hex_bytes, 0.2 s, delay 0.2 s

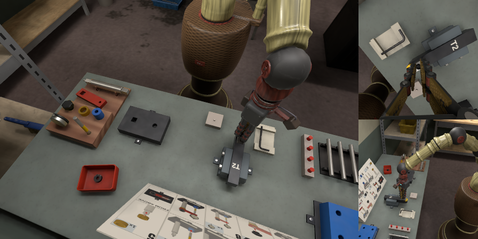R 205 536 271, 0 100 0, -72 0 -70, 10. Base. Camera 630, -1 86 52, 100 1 0

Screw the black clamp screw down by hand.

800800800801800810EED800800800
